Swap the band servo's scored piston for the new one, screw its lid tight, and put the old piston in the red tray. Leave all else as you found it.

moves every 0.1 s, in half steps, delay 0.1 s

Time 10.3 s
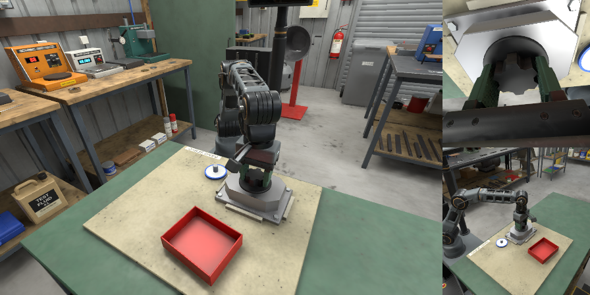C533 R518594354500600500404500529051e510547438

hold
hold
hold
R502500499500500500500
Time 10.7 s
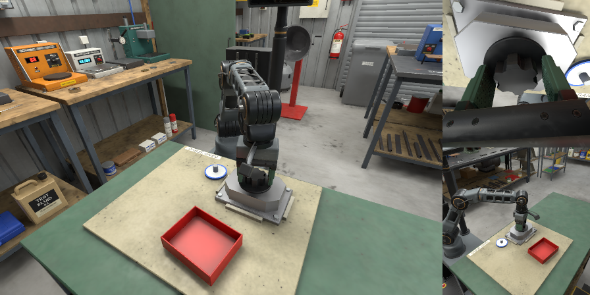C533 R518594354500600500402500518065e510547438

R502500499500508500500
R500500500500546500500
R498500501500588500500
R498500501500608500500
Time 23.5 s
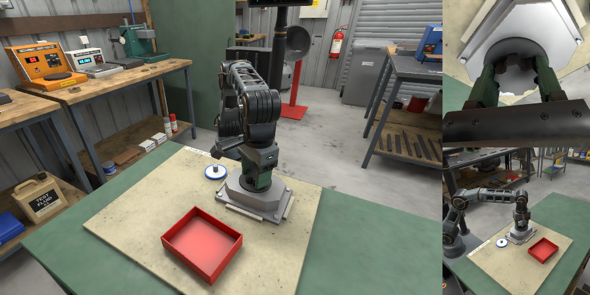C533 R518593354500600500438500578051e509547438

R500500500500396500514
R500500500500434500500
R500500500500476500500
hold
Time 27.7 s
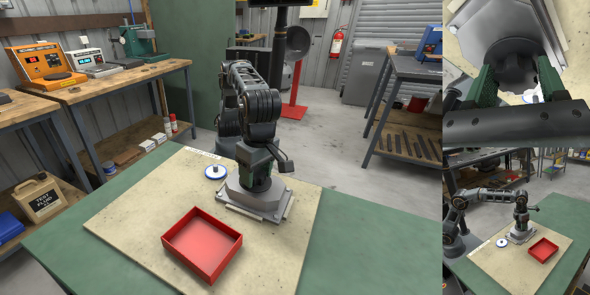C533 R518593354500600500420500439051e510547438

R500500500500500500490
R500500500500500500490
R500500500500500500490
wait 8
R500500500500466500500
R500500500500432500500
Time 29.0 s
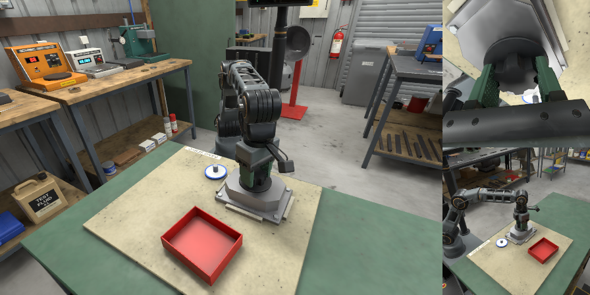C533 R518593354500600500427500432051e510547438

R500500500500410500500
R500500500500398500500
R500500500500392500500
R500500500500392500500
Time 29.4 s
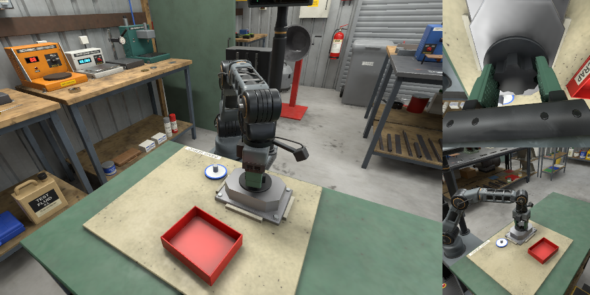C533 R518593354500600500490500400051e510547438

R500500500500390500500
R500500500500390500500
R500500500500392500500
R500500500500392500500
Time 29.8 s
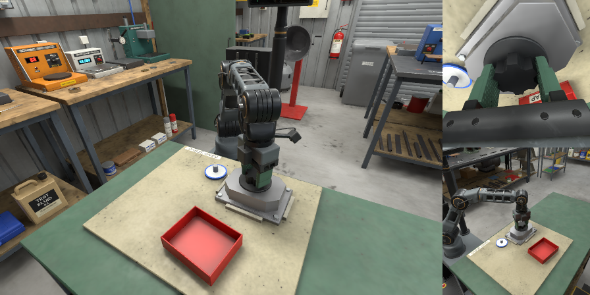C533 R518593354500600500565500424051e509547438

R500500500500390500500
R500500500500390500500
R500500500500392500500
R500500500500392500500
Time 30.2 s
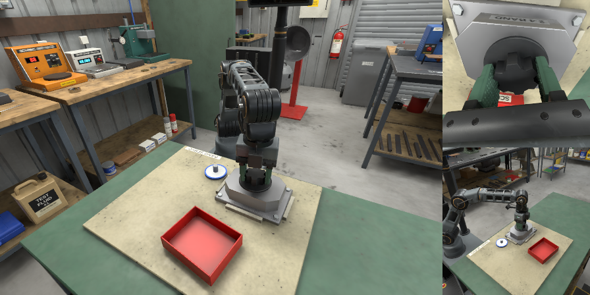C533 R518593354500600500600500495051e509547438

R500500500500392500500
R500500500500392500500
R500500500500390500500
R500500500498390501500
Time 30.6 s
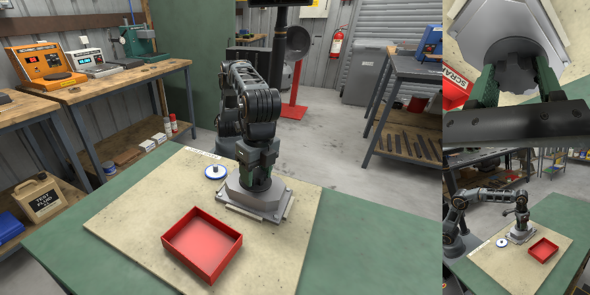C533 R518593354500600500572500570051e509547438

R500500500498392501500
R500498500498392501500
R500496500498392501500
R500496500498392501500
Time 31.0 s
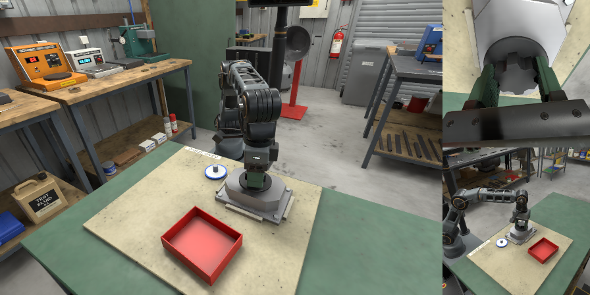C533 R518593354500600500499500600051e510547438

R500494500498390501500
R500492500498394501500
R500492500498420501500
R500492500500448500500
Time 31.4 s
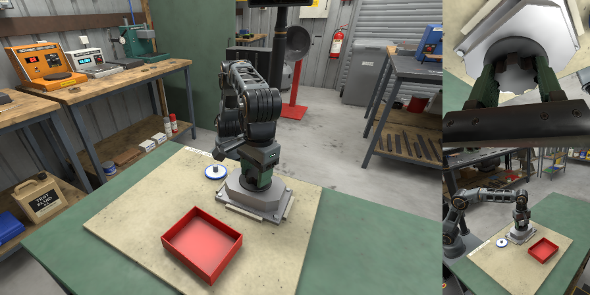C533 R518592354500600500433500574051e510547438

R500498500500474500500
hold
hold
hold
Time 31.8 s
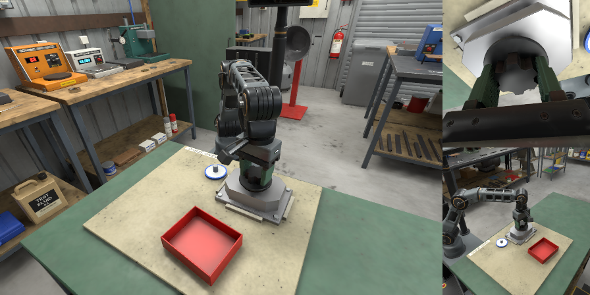C533 R518592354500600499425500566051e510547438

R496480500
R486464503500502500500
R454468502500510500500
R423482502500518500500
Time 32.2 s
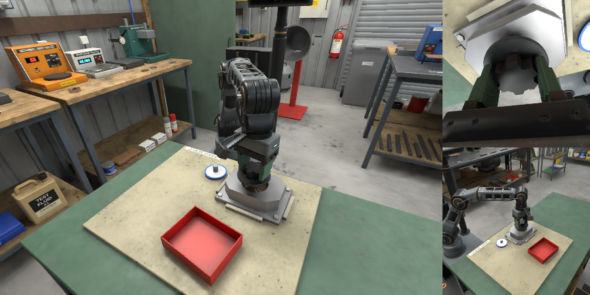C533 R514586354500600499427500568051e508547438

R402492504500524500500
R394496505500526500500
R391498505500526500500
R393500504501524502500
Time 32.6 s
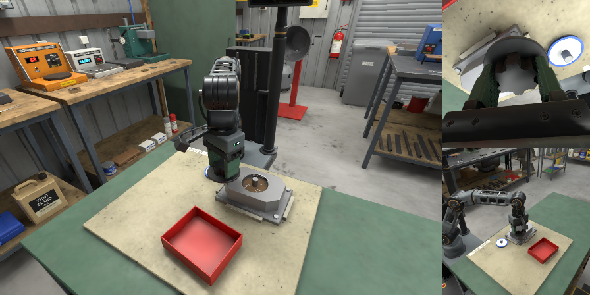C533 R492585355501600499441501581051e501547439

R395508505501526502500
R402520504500526500500
R430548503500516500500
R465574502
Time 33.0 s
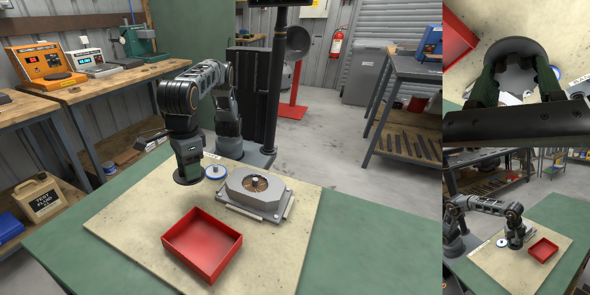C533 R472591356501600500455501589051e494548438

R489572501
R497554499
R500536500
R500526500500500500514
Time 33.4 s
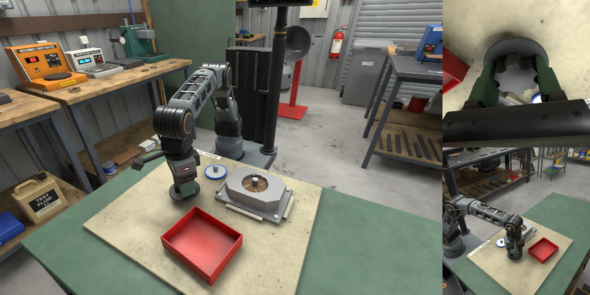C533 R470604356500600500455500589051e494548438

R501514502
hold
hold
hold
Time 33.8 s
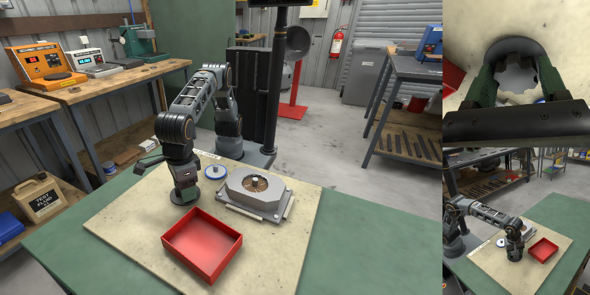C533 R470605357500600500455500589065e494548438

hold
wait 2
R500480500
R500458500
R504432500
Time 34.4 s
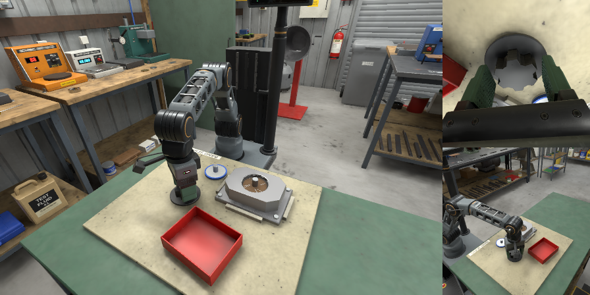C533 R470601357500600500455500589065e494548438

R510418502498500501471
R521426503495492504500
R533448504490482507500
R542470504487476511500
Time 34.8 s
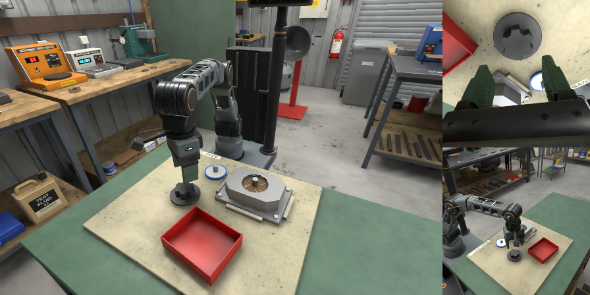C533 R475586357497600496449502586060e496546441

R545480505484472512500
R551488504484470512500
R555494507484470512500
R556496506481470511500
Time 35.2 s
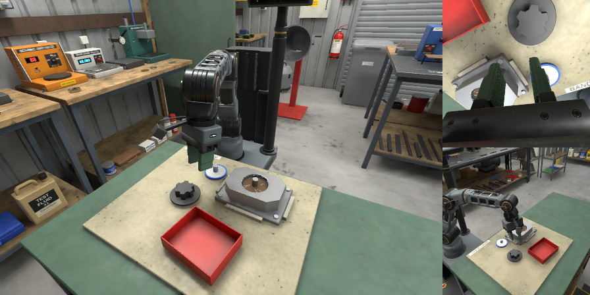C533 R486584358490598483432506573036e502541450

R556496506481472511500
R556494506482472513500
R556494506484470512500
R556494506484470512500
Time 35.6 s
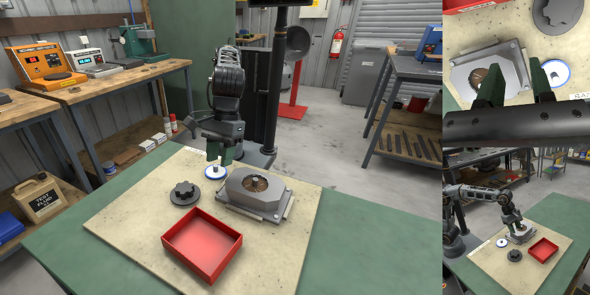C533 R498582359486594467417507555036e505538460

R556496506482470513500
R559496507482470513500
R557494508483472511500
R555494507485472510500
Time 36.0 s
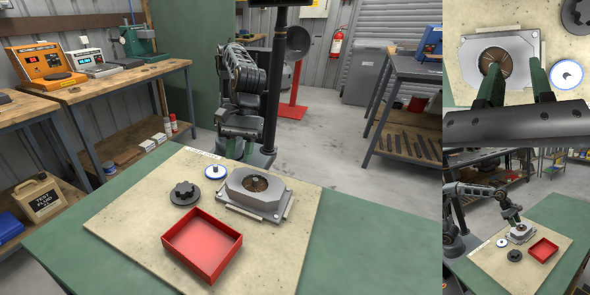C533 R510581360486587453406504535036e506537468

R549496505485474510500
R539496503488480508500
R528498502492486506500
hold
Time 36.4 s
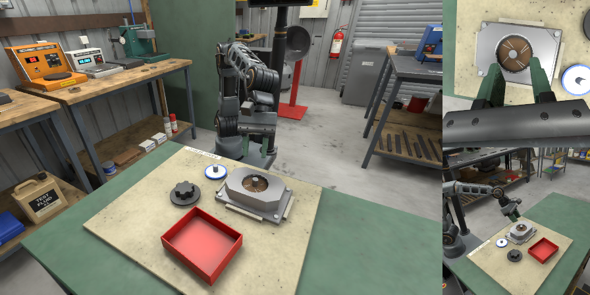C533 R519581361488581443402500520036e506537472

R503500501
hold
hold
R498512492
R497526481
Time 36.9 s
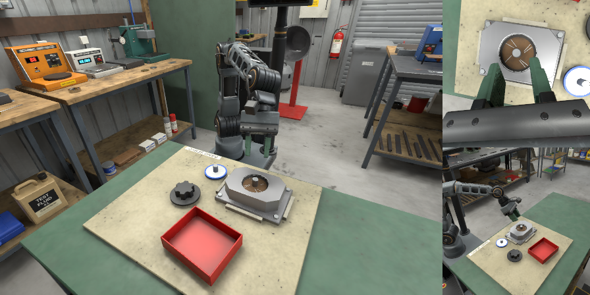C533 R519581361489581443402500519036e506537472

R496540473
R494546470
R494544470
R497536475
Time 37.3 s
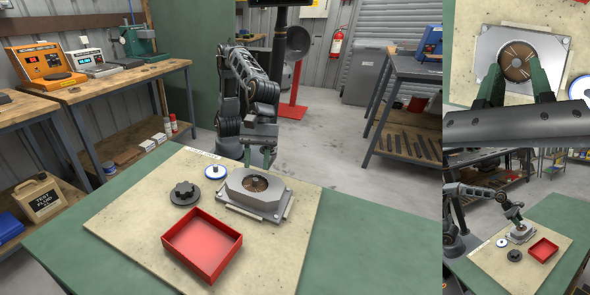C533 R518590355489581443402500520036e508538465

R496526482
R496520487
R498512492
hold
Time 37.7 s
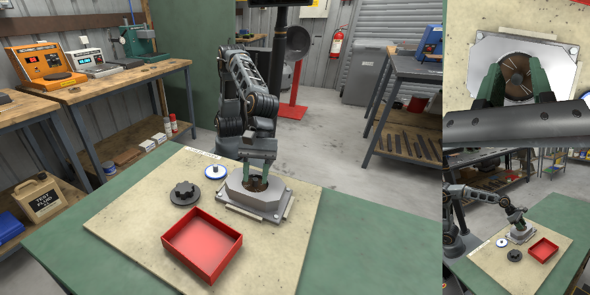C533 R517595351489581443402500520036e508538461

hold
R500498500500500500464
hold
hold
hold
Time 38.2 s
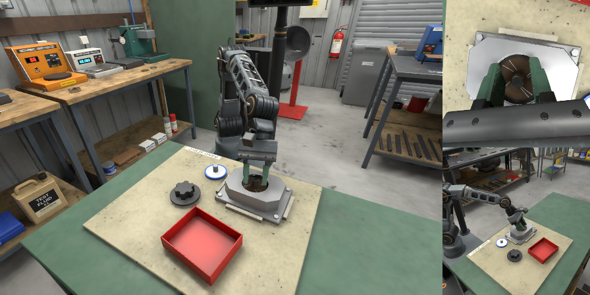C533 R517595351488581443402500520034e508538461

hold
hold
hold
hold
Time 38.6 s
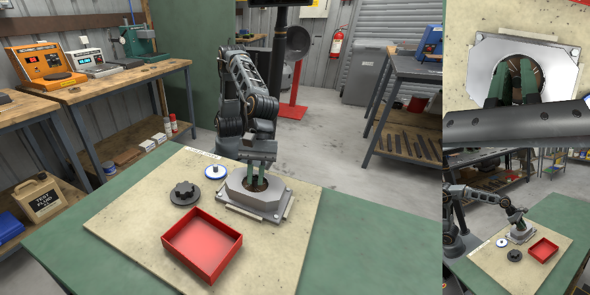C533 R517595351488581443402500520015e508538461

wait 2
R500486500
R500470500
R500460500
R496458497
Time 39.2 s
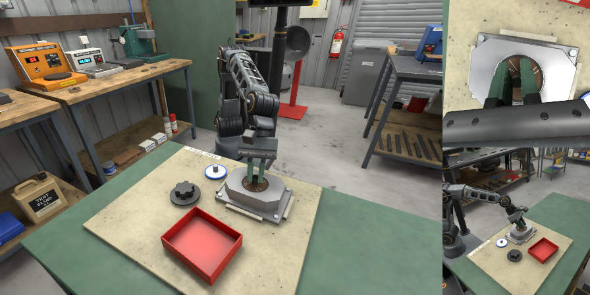C533 R517591351489581443402500520015e508538462

R481462480500504500500
R464468462500508500500
R448484443500510500500
R438498432500512500500
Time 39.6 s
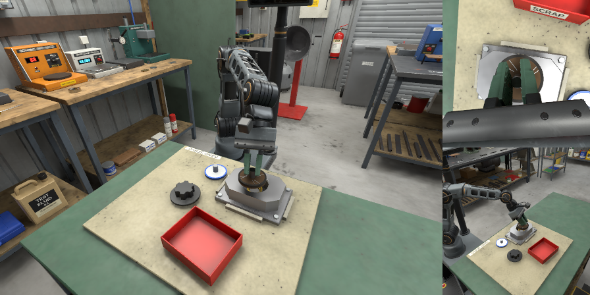C533 R512584345486581444403500523015e508540456

R433506428500512500500
R433508428498512501500
R433506428498514501500
R433508428498514501500
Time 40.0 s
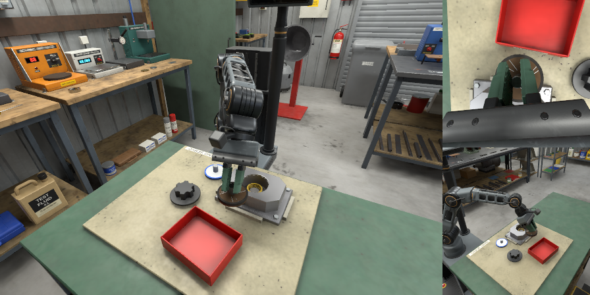C533 R498585330482582445405500532015e506546440

R436514433498514501500
R445520442498512501500
R465524459
R481526480500502500500
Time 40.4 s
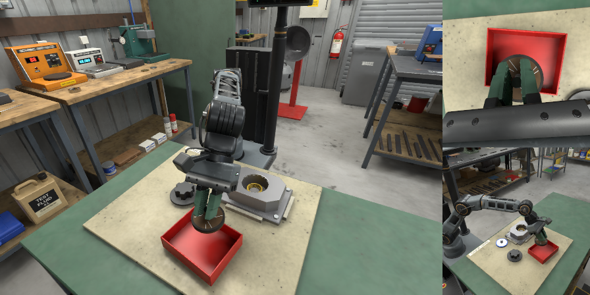C533 R485589317476582447409500540015e502555427

R495516494
R499506498
hold
hold
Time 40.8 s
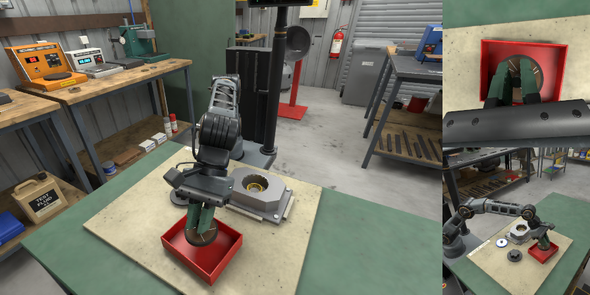C533 R484592315476582447409500541015e502556426

hold
R500514500
R497532499
R497540499
R499536498
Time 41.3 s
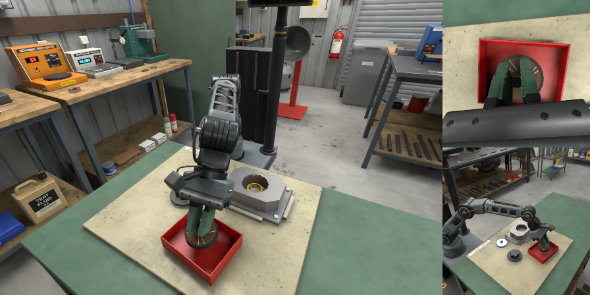C533 R483596315476582447409500541015e502556426

R500530500
R500524500500500500521
R500512500
hold
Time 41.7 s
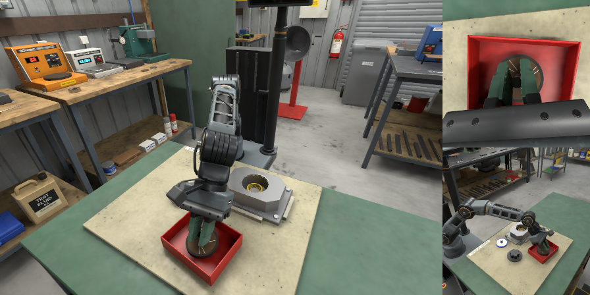C533 R483602315476581447409500541015e502556426

hold
hold
hold
hold
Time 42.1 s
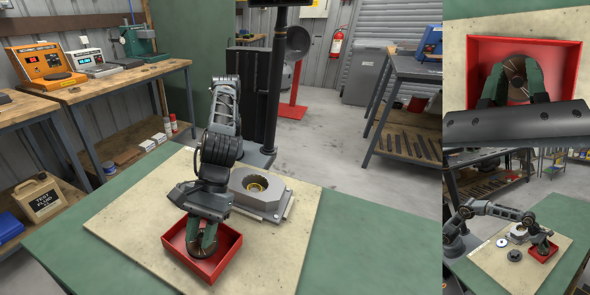C533 R483602315476581447409500541036e502556426

hold
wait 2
R499482503
R500462504
R503440516
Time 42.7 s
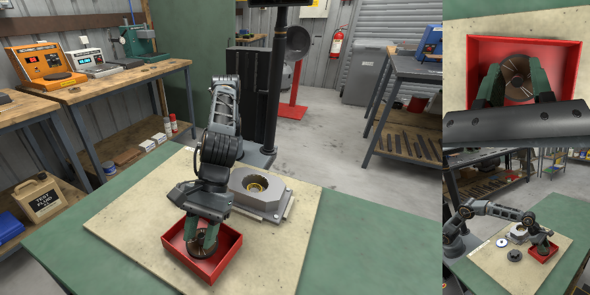C533 R483600315476582447409500541036e502555426

R507432532
R512442561
R514462582502502499500
R514482596
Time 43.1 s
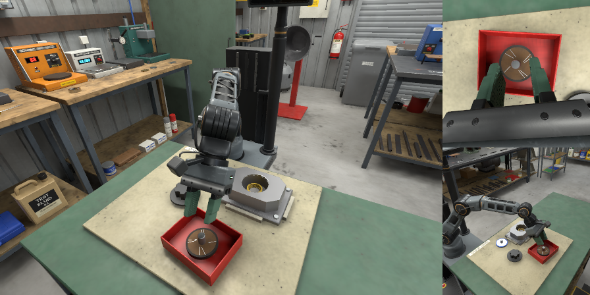C533 R485588325476581447409500541036e503547438

R511498599504502498500
R510504602
R510506602
R512506601504502498500
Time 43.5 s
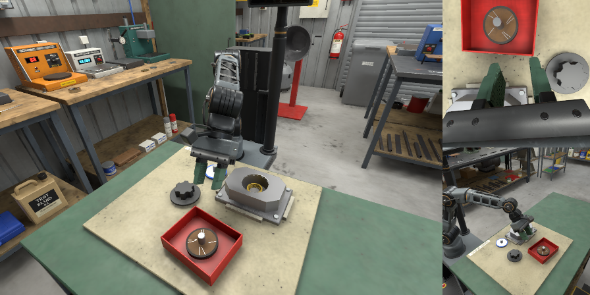C533 R488587346476582448409500542036e504539459

R512506601
R512506601
R512506601
R511506595504500498500
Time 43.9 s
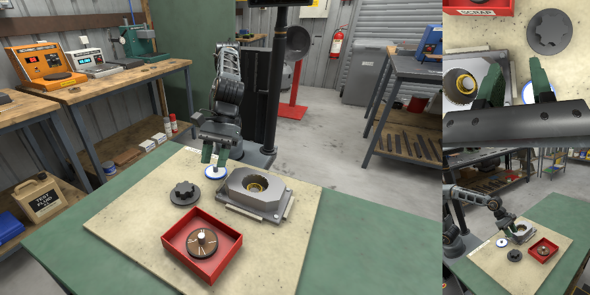C533 R491588368477583449409501542036e505537480

R509504587504502498500
R508504567504502498500
R507504546
R502504521
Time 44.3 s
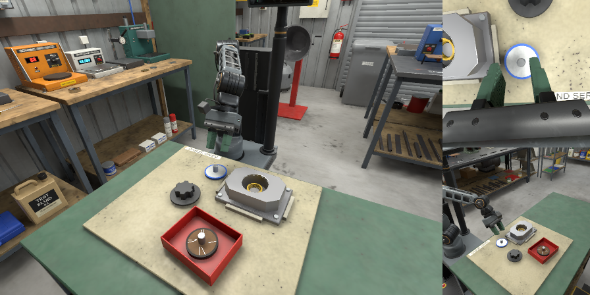C533 R493588384477584450410501543036e505538494

R499500507
hold
hold
R498512492
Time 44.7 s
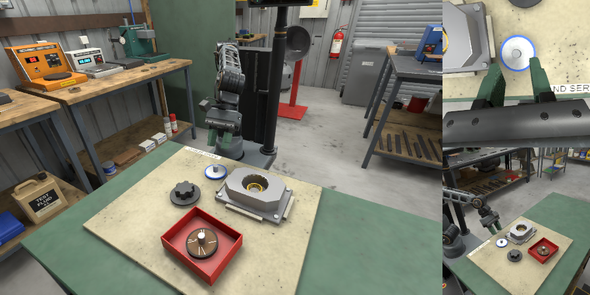C533 R493588386477584451410501543036e505538495

R495526485
R491540478
R489548474501498502500
R490544476
